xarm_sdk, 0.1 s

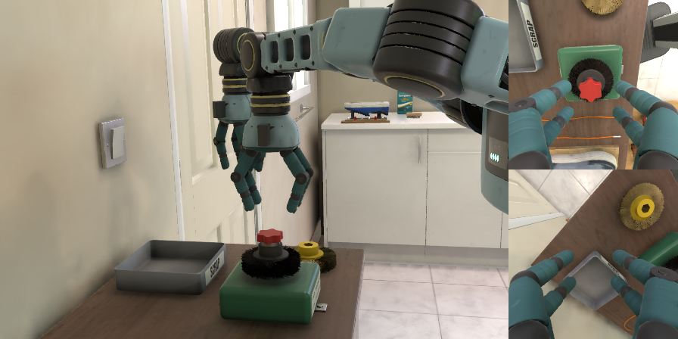R 500 -305 190, 0 0 -100, -47 88 0, 44, tips 19 -30 131, 19 30 131, -19 30 131, -19 -30 131. L 462 -83 173, 0 0 -100, -93 36 0, 49, tips 19 32 131, 19 -33 132, -19 -33 132, -19 33 132. Base. Camera 546 754 394, -6 -98 -20, -100 7 -4
right.set_servo_cartesian([500.0, -304.7, 190.0, 179.9, 0.3, -152.1])
right.set_gripper_position(335)
right.move_thumb(18.6, -30.0, 131.4)
right.move_index(18.6, 30.2, 130.9)
right.move_middle(-18.6, 30.2, 130.9)
right.move_ring(-18.6, -30.2, 130.9)
left.set_servo_cartesian([462.4, -82.9, 172.5, -180.0, 0.2, -111.2])
left.set_gripper_position(374)
left.move_thumb(18.6, 32.3, 131.2)
left.move_index(18.6, -33.1, 131.5)
left.move_middle(-18.6, -33.1, 131.5)
left.move_ring(-18.6, 33.1, 131.5)
base.move(0.0, 0.0, 0.0)

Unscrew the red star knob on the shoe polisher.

right.set_servo_cartesian([500.0, -304.7, 189.9, 179.9, 0.3, -152.1])
right.set_gripper_position(337)
right.move_thumb(18.6, -30.2, 131.4)
right.move_index(18.6, 30.7, 131.6)
right.move_middle(-18.6, 30.7, 131.6)
right.move_ring(-18.6, -30.7, 131.6)
left.set_servo_cartesian([465.9, -78.6, 165.9, -180.1, 0.3, -109.7])
left.set_gripper_position(378)
left.move_thumb(18.6, 32.9, 130.5)
left.move_index(18.6, -33.0, 131.6)
left.move_middle(-18.6, -33.0, 131.6)
left.move_ring(-18.6, 33.0, 131.6)
base.move(-0.1, -0.1, 0.0)
